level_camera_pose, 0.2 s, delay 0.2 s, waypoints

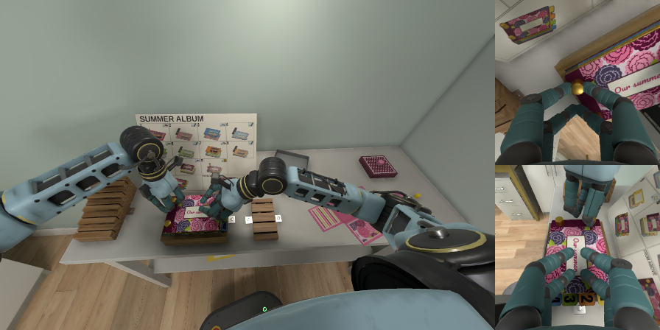R -113 465 249, -77 64 -1, -2 0 100, 8, tips 18 -12 131, 19 12 131, -19 12 131, -19 -11 131. L -236 478 264, -5 99 -9, 90 0 -43, 11, tips 20 13 129, 19 -14 130, -19 -6 130, -19 3 130. Base. Head -20 49. Camera 566, 0 75 66, 100 0 0
R472616312423564499498500600008t500500500i500500500m500500500r500500500 L441620316495599491590500457011t500500500i500500500m500500500r500500500 B500500500 E500500

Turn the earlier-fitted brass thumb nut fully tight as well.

R472618313423564499498500600007t500499499m500503501r500499500 L441620316495600492586500448000t498473484i501542468m500538468r500462467 B500499500
